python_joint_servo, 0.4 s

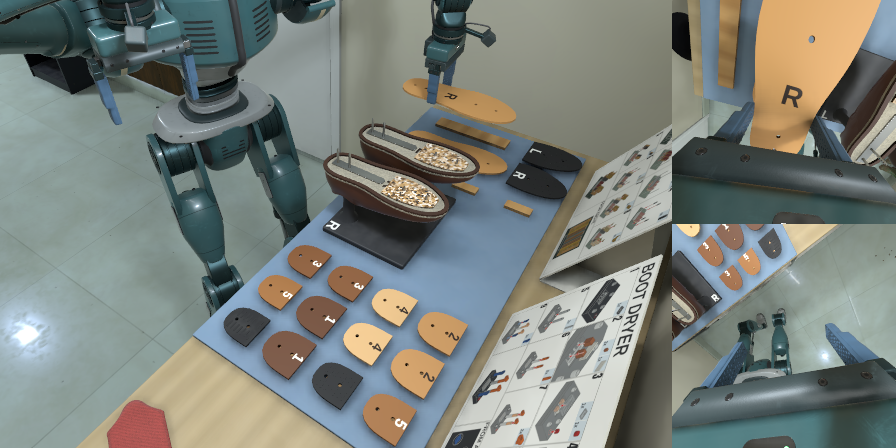R joints 125 58 -91 121 -59 105 -114, 329 -226 389, 0 0 -100, 0 -100 0, 110. L joints 98 94 -98 124 -91 91 -126, 317 407 198, 0 0 -100, 40 -92 0, 79. Torso joints 432. Base. Camera 1035 -387 786, -59 41 -70, 57 82 0
right.servo_j([2.186, 1.017, -1.591, 2.105, -1.025, 1.827, -1.985])
right.gripper.move(0.110)
left.servo_j([1.717, 1.646, -1.713, 2.172, -1.581, 1.581, -2.206])
left.gripper.move(0.079)
torso.move(0.432)
base.move(0.000, 0.000, 0.000)

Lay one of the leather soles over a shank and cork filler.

right.servo_j([2.185, 1.019, -1.592, 2.106, -1.025, 1.826, -1.985])
left.servo_j([1.773, 1.356, -1.738, 2.205, -1.524, 1.563, -1.887])
left.gripper.move(0.068)
